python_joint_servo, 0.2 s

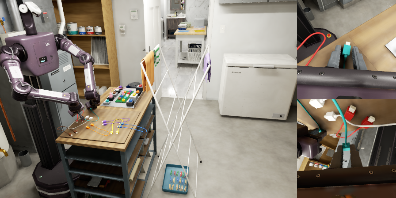R joints 52 31 -86 78 -65 25 -28, 339 -15 83, -50 62 -61, -50 -78 -38, 15. L joints 70 -7 -142 52 -82 37 -67, 322 156 26, -63 38 -68, 52 85 0, 25. Torso joints 875. Base. Camera 1390 -1127 848, -35 83 -43, 93 37 -4
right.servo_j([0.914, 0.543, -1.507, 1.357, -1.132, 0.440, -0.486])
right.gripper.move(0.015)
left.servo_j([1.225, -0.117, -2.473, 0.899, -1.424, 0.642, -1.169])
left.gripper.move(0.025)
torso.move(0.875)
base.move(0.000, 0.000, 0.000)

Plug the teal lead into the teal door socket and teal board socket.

right.servo_j([0.914, 0.543, -1.507, 1.358, -1.132, 0.439, -0.485])
right.gripper.move(0.000)
left.servo_j([1.228, -0.160, -2.507, 0.911, -1.425, 0.616, -1.210])
